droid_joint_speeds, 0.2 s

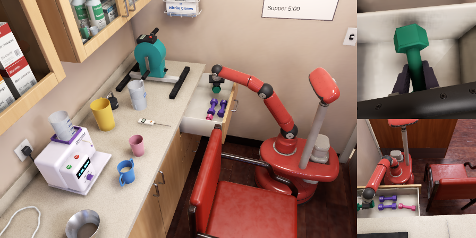R joints -6 27 -23 58 -16 84 65, 621 -172 786, 10 -48 -87, -98 -19 0, 26. Torso joints 152. Camera 291 1526 1969, 27 -70 -66, -95 -31 -7

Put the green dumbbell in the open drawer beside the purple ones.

[-0.01, -0.01, 0.00, 0.23, -0.02, -0.21, 0.07, 1.00, 0.000]
